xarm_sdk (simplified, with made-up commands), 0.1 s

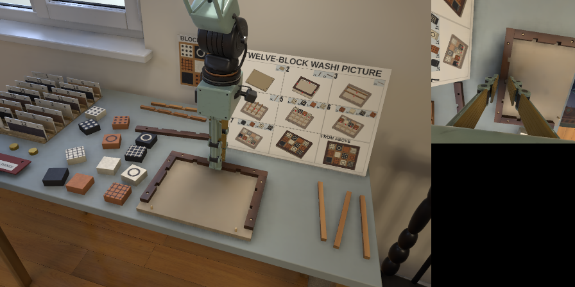R 853 -145 46, -1 0 -100, -100 0 1, 29. Camera 193 -326 614, 77 22 -60, 30 -96 3
arm.set_servo_cartesian([853.3, -145.1, 46.3, 179.7, 0.0, -90.0])
arm.set_gripper_position(141)

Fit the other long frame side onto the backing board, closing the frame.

arm.set_servo_cartesian([859.8, -136.1, 67.3, 179.7, 0.0, -90.0])
